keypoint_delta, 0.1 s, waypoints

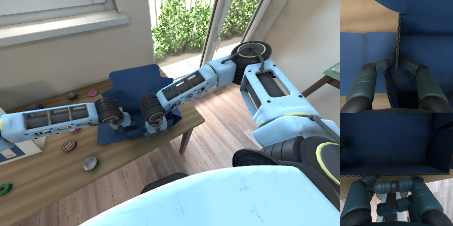R -55 494 237, 0 99 13, 95 -4 32, 0, tips 17 -33 133, 19 -21 85, -19 -22 80, -19 -50 129. L -224 513 281, -8 96 28, 95 -1 32, 0, tips 18 7 131, 19 -7 130, -19 -57 131, -19 33 131. Base. Head -20 55. Camera 535, 0 82 57, 100 0 0

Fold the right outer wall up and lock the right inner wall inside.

R499501503501500497501500497t500499500i500500500m500499500r500499499 L500507502498500497498500497t501490495i500512495m500511501r500491501 B500500500
